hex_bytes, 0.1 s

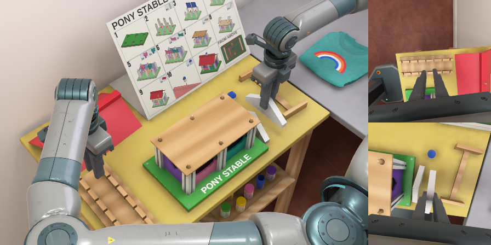R 238 1095 965, -1 100 0, 75 0 66, 17. L -216 996 666, 0 100 0, -71 0 71, 20. Base. Camera 1908, 0 78 63, 100 0 0

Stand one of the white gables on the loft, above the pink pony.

8037BF6F8800800800FFF800800800800800800D7F800800800
